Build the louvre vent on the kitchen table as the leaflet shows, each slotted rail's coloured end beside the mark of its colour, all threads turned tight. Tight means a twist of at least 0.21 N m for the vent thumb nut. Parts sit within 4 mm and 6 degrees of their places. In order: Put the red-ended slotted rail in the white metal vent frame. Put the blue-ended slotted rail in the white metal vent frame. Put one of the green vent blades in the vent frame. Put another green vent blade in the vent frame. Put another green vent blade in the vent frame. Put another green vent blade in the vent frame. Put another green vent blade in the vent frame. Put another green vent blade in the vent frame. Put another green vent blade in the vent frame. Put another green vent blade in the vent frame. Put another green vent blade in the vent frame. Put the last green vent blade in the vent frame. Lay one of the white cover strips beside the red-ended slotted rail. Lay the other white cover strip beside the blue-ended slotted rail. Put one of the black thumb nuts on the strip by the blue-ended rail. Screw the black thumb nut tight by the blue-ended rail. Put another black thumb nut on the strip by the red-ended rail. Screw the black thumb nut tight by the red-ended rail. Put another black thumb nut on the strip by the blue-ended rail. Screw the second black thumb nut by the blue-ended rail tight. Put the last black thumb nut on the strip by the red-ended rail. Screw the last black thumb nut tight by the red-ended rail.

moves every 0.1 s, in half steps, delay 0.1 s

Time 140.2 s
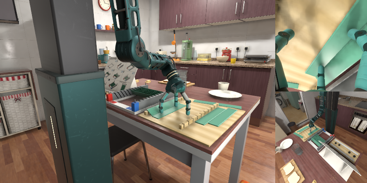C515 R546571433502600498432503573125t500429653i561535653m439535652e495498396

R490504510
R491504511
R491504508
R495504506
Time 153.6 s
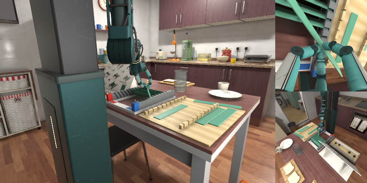C515 R510549464543590502551478417000t500494651i510506652m494503652e488498382

R442498535504434485500
R443500534505434487500
R449506532506438488500
R458512531506444491500
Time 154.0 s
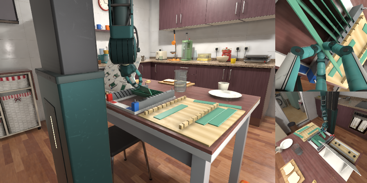C515 R498549471546585526580473447000t500494651i510506652m494503652e489498382

R479520526505464494500
R498524521503482498500
R505518511
hold
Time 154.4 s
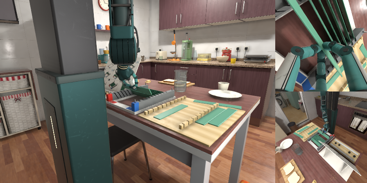C515 R495553477542582538589470465000t500494651i510506652m494503652e489498382

hold
hold
R504506499502500499500
R508512502503500498500
R511516505
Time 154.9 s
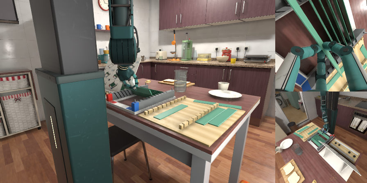C515 R495554477542582538589471465000t500494651i510506652m494503652e489498383

R507516507
R508518509
R508522509
R512526511
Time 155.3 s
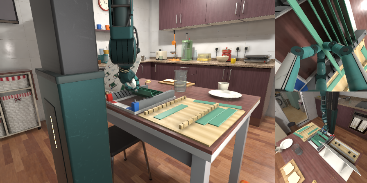C515 R497557478543581539589470465000t500494651i510506652m494503652e489498384

R514530513
R514530513
R512526511
R507514507
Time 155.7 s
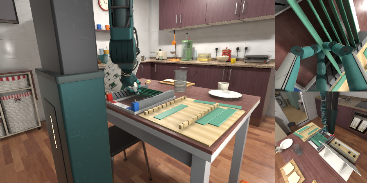C515 R499563481543581539589470465000t500494651i510506652m494503652e489498387

R502504503
hold
hold
Rt500519488i472484479m525486480
Rt500508494i484491489m512493490
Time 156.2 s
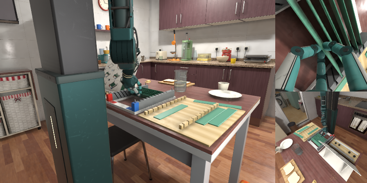C515 R500565482543581539589470465000t500494651i510506652m494503652e489498388

Rt500495500i499499498m497502499
Rt500490501i504502500m492505501
Rt500490501i504502500m491505501
Rt500491502i504502501m492505502
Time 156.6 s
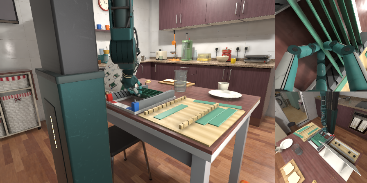C515 R500565482543581539589470465009t500487652i512507652m490506651e489498388

Rt500497501i502501501m496502501
Rt500500501m499500500
Rt500502500
Rm501499500
Ri499500499
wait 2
R494488495t500496500i503502500m497502500
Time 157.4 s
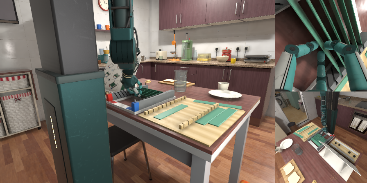C515 R500565482543581539589470465016t500484653i514508652m486508653e489498388

R489470488
R489442484500502500500
R494428480499508503500i502501500
R518446470494528509500t500494500i506503500m494503500
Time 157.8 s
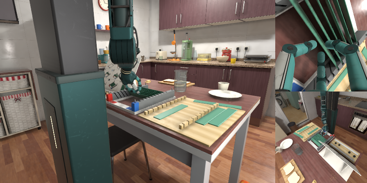C515 R498557479543581539589470464023t500480653i517510652m483510653e489498385

R544480458490550517500t500488500i510506500m490506500
R560500449488564521500t500484500i514508500m486508500
R563506447490566521500t500482499i516509500m484509500
R563506447493566522500i512507500m488507500
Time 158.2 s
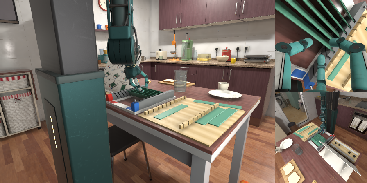C515 R507552470542589518574477437048t500467653i527516652m473516653e488498383

R563506444496566522500t500493500
R563506444497564524500
R563508444500564524500
R565508443504564524500
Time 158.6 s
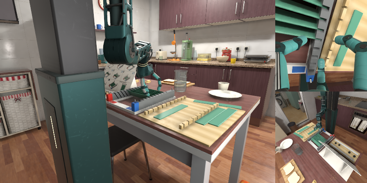C515 R520554458530595499542486410069t500457653i537521652m463521653e486498381

R565508443506564523500
R566510440509564523500
R566512440512562521500
R561524444512558518500
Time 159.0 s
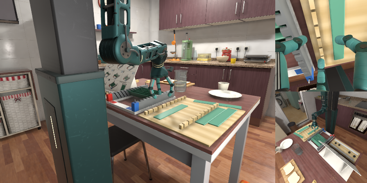C515 R533556446510599495500495400069t500457653i537521652m463521653e483498382

R554534451510550515500
R534538469507532510500
R517536486504514502500
R503524498
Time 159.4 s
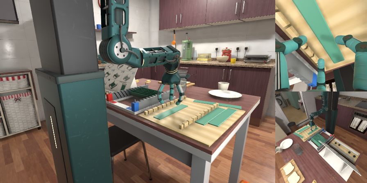C515 R541563438499600500470500405069t500457653i537521652m463521653e482498384

hold
hold
hold
R500510500
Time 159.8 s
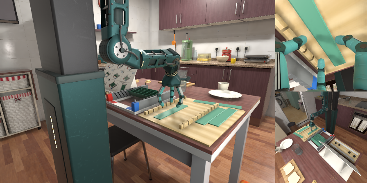C515 R542565438500600500470500405069t500457653i537521652m463521653e482498384

R500520500
R500530500
R500532500
R500528500
